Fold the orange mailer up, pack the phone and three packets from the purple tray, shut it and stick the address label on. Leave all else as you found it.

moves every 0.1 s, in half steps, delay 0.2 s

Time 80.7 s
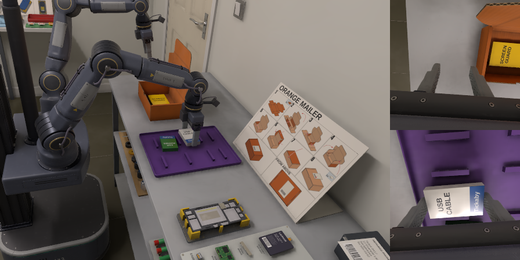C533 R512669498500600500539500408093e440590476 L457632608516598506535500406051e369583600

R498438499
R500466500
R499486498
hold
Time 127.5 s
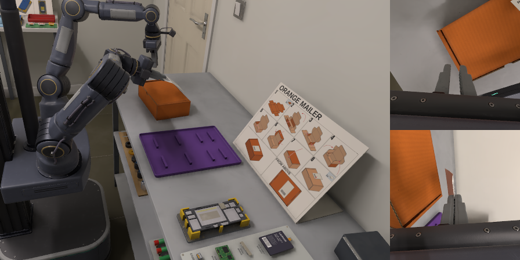C533 R480632552583538541534407517000e448594450 L469638590511599502485504401015e382583585

R483536526e516516539 L541518469502566508500
R492542502e513514517 L542518467502568508500
R494544495e514514513 L544522466502568508500
R492544494e514514513 L543528462502562506500
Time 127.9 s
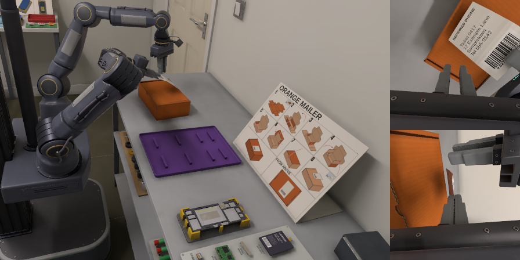C533 R475638563582537543533407518000e454598467 L477642583505600499440503420015e394587584

R490542493e513514515 L543534456504552505500
R486542494 L537538454503534503500
R488542493 L528538459501516502500
R490528495 L512524476
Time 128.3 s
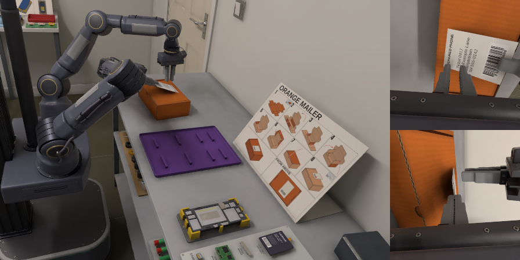C533 R473647562582537543533407517000e456601470 L487648575500600500413500451015e407593582

L503510489
hold
hold
hold
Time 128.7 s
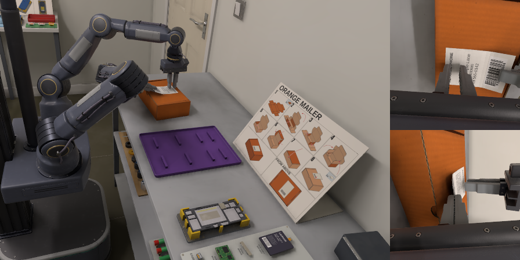C533 R472652562582537543533407517000e458602472 L489653571499600500411499454015e411596580

hold
L499498498
R499498498
hold
L498498499
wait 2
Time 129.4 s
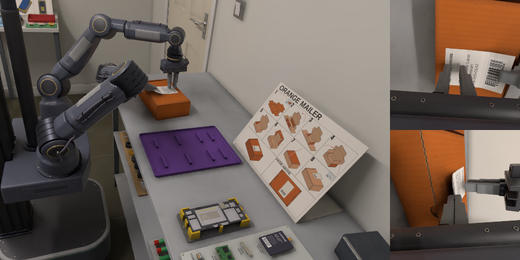C533 R472652562582537543533407517000e458602472 L489653570500600500411500454015e412596580

L498506499
L498514499
L498520499
R499500498500500500512 L500518500
L498512501
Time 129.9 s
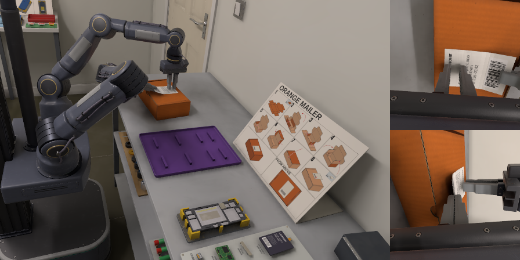C533 R472652561582537543533407517000e458602472 L489654570500600500411499454015e411596580

hold
hold
R498498499
hold
